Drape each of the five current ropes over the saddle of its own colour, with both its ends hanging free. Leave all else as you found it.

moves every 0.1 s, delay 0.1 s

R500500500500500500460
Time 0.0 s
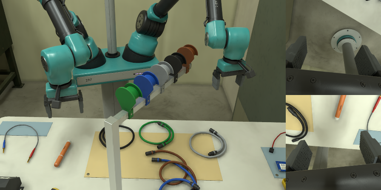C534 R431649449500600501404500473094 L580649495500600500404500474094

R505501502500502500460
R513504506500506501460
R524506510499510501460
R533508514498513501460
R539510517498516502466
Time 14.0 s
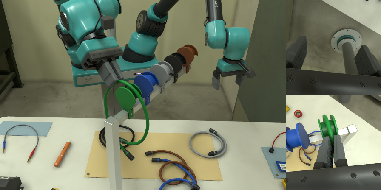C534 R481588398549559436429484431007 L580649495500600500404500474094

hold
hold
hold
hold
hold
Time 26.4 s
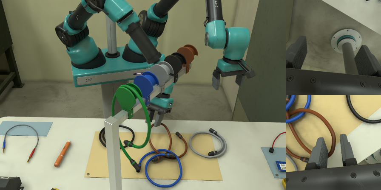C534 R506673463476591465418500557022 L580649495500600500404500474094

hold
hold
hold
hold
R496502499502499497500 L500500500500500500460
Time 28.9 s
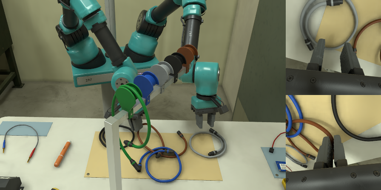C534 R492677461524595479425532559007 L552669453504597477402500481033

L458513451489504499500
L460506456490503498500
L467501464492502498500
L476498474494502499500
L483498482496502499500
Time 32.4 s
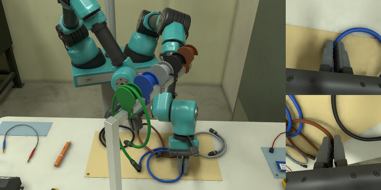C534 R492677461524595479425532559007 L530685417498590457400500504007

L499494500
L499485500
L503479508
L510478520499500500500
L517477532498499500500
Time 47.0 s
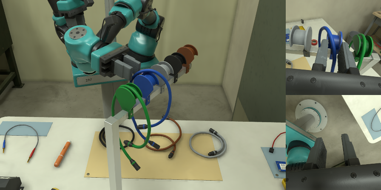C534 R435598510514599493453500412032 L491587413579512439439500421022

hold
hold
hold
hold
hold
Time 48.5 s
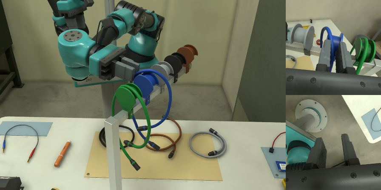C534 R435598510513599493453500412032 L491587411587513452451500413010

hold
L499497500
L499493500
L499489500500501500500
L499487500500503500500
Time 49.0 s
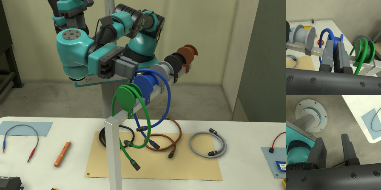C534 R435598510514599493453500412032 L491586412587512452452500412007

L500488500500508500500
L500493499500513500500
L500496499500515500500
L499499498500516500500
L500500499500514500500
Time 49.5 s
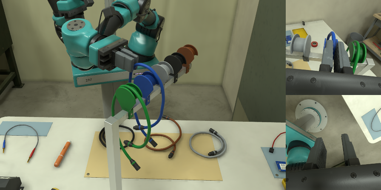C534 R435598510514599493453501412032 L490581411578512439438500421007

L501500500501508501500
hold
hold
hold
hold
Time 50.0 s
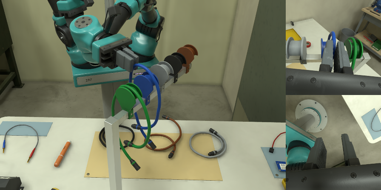C534 R435598510514599493453500412032 L491581411569513429428500430007

hold
hold
hold
hold
hold
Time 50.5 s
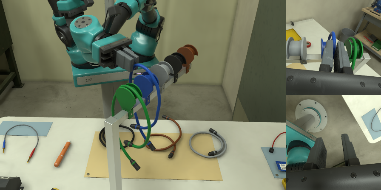C534 R435598510514599493453500412032 L491581411569513429429500430007

hold
hold
hold
hold
hold
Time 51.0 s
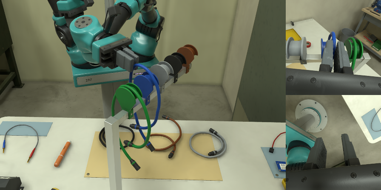C534 R435598510514599493453500412032 L491581411569513429429500430007

hold
L501502501499495500500
L503505502499491500500
L502509501500491499500
L502512501500492500500
L501512500
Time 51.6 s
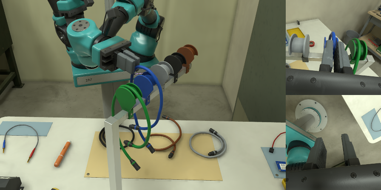C534 R435598510514599493453500412032 L492583412576512436436500423007

L501510500
L501507500
L500504500500500500515
hold
hold
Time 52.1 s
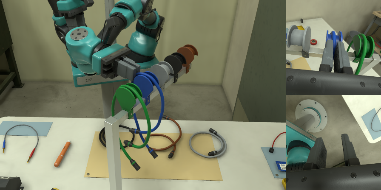C534 R435598510514599493453500412032 L492588412578513439439500421009

hold
hold
hold
hold
hold
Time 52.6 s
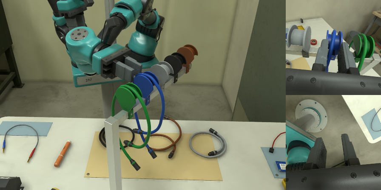C534 R435598510514599493453500412032 L492588412578513439439500421022

hold
hold
hold
hold
hold
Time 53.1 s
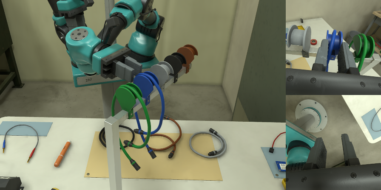C534 R435598510514599493453500412032 L492588412578513439439500421022

hold
L492495505
L485492511501500500500
L483495522505501502500
L490505530509502506510
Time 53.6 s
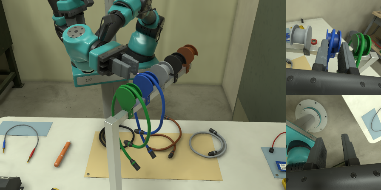C534 R435598510514599493453500412032 L489586414578513439439500421022

L502517535514503509500
L514530535519505512500
L523537533521507513500
L527540528521508513500
L529541524520508512500
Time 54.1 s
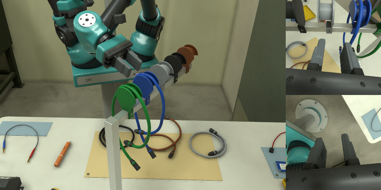C534 R435598510514599493453501412032 L492597432569542440431511428032

L532542522520510512500
L531541520518511511500
L532541520517512511500
L531542519517514510500
L530541520515515509500
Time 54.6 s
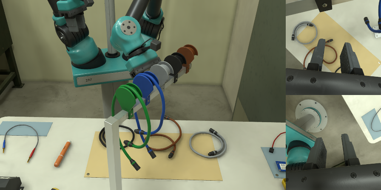C534 R435598510514599493453501412032 L508620443546573450416517448032

L528541522514515509500
L528541523513516509500
L527540522511516508500
L526539521510516507500
L524537517510516506500
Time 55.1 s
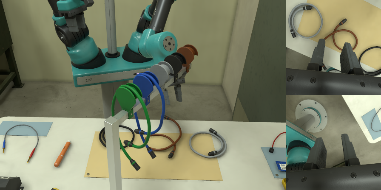C534 R435598510514599493453500412032 L524642455520590461403512480032

L525535512509515505500
L524532507508514504500
L523528504507513503500
L521525502507511503500
L518520500506509502500
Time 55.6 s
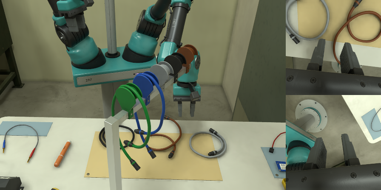C534 R435598510514599493453500412032 L537661461502596473400504508032

L513515499504507502500
L508509500503505501500
L504504500
hold
hold
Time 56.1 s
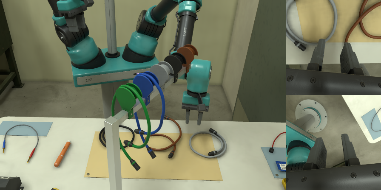C534 R435598510514599493453500412032 L543668461496598480402500520032

L500500500
L500503498
L498515490
L496528481500499500500
L495535478500498500500
L495534479499498500500
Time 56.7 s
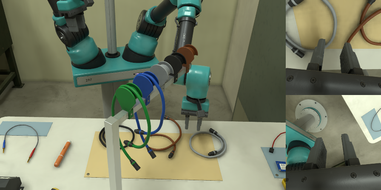C534 R435598510514599493453500412032 L543674456496598480402500519032

L497526487
L499516496499500500468
L500508500
hold
L500501500
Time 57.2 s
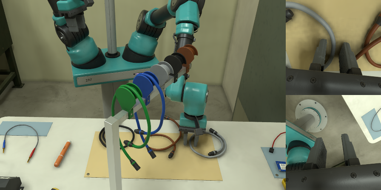C534 R435598510514599493453500412032 L541686451497598479402500518023

hold
hold
L501500500
L501493500
L501483501
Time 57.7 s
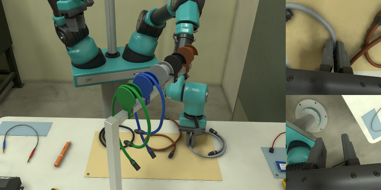C534 R435598510514599493453500412032 L541686451496598479402500517007

L500472504499499500500
L500465509498497500500
L500456514496495500500
L501451518494494500500
L501447518494493499500
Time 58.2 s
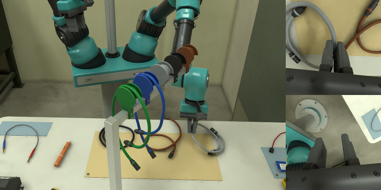C534 R435598510514599493453501412032 L541670454498597476401501513007

L500446516494492499500
L499446513494490499500
L500446512494488499500
L499447512494487499500
L500446512493485500500
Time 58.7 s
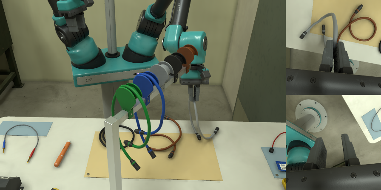C534 R435598510514599493453501412032 L542641463505593464400504496007

L500447511493484501500
L500447510492483501500
L500446507491482501500
L500448503491482501500
L500447500490481501500
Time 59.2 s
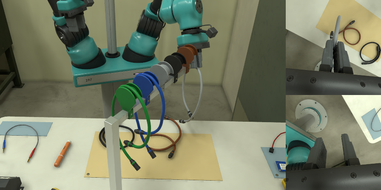C534 R435598510514599493453501412032 L542612468517587454406500465007

L501449499490481501500
L501452498490482501500
L502459498491485501500
L502466498492487501500
L501472498493489501500
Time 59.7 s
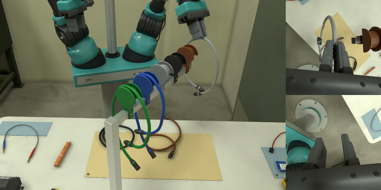C534 R435598510514599493453500412032 L542585468531579447423489437007

L500479498495493501500
L501485499496495500500
L501493500498497500500
L500498500
hold
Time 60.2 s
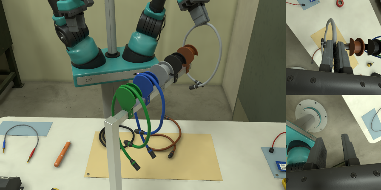C534 R435598510514599493453500412032 L542575467537575445432482429007

hold
hold
hold
hold
hold
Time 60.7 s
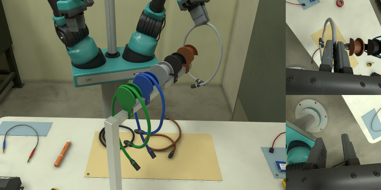C534 R435598510514599493453500412032 L542575467537575445432482429007

hold
hold
hold
hold
hold
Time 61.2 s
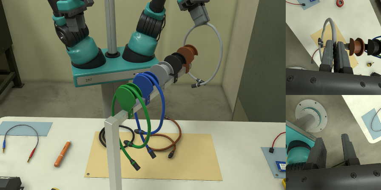C534 R435598510514599493453500412032 L542575467537575445432482429007

hold
hold
L495500493
L488500484
L481500476
L477500470
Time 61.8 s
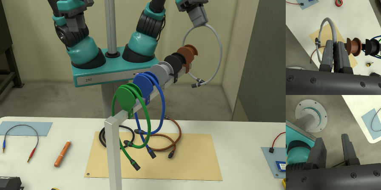C534 R435598510514599493453500412032 L540575464537575445432482429007

L473501463
L470500460
L469500459499500499500
L470500460
L470500461
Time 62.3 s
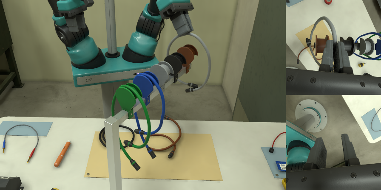C534 R435598510513599493453500412032 L525575445538575445432482429007

L473500464
L477500470
L483500478
L487499483
L489501487
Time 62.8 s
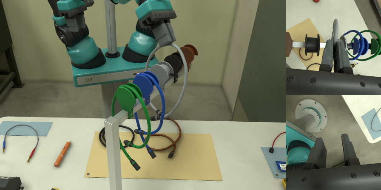C534 R435598510513599493453500412032 L512575427538575445432482429007

L491504490
L491509493
L492512498
L494513502
L496514504
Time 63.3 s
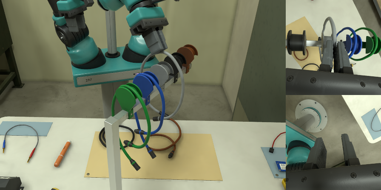C534 R435598510514599493453500412032 L506578423538574445432482429007

L496515503
L496513503
L497510502
L498505502
L500501501500500500515
